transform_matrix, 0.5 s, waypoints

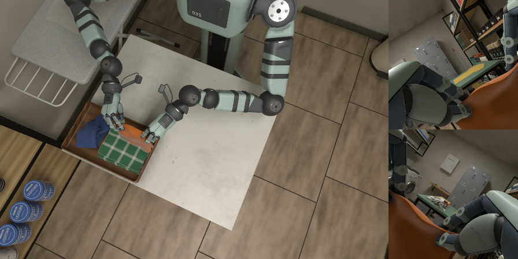R 576 -121 204, 51 45 -74, 78 11 61, 2, tips 13 29 106, 19 42 106, 5 44 106, -9 37 46. L 574 -30 205, 55 -41 -73, -79 3 -62, 1, tips 12 -28 106, 20 -42 106, 1 -42 106, -9 -36 47. Base. Camera 699 209 1065, -24 -11 -96, -41 91 -1
right matrix: -0.359 0.784 0.506 0.576 0.885 0.115 0.451 -0.121 0.296 0.609 -0.736 0.204; gripper: 0.002; thumb: 0.013 0.029 0.106; index: 0.019 0.042 0.106; middle: 0.005 0.044 0.106; ring: -0.009 0.037 0.046
left matrix: -0.277 -0.787 0.551 0.574 -0.912 0.034 -0.409 -0.030 0.303 -0.616 -0.727 0.205; gripper: 0.001; thumb: 0.012 -0.028 0.106; index: 0.020 -0.042 0.106; middle: 0.001 -0.042 0.106; ring: -0.009 -0.036 0.047
base: 0.000 0.000 0.000

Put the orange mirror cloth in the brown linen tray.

right matrix: -0.360 0.783 0.506 0.677 0.887 0.119 0.447 -0.177 0.290 0.610 -0.738 0.138; gripper: 0.000; thumb: 0.015 0.052 0.097; index: 0.017 0.032 0.101; middle: 0.005 0.032 0.100; ring: -0.009 0.036 0.047
left matrix: -0.277 -0.787 0.551 0.676 -0.911 0.033 -0.411 -0.085 0.305 -0.616 -0.726 0.141; gripper: 0.000; thumb: 0.015 -0.052 0.097; index: 0.017 -0.031 0.101; middle: 0.004 -0.032 0.100
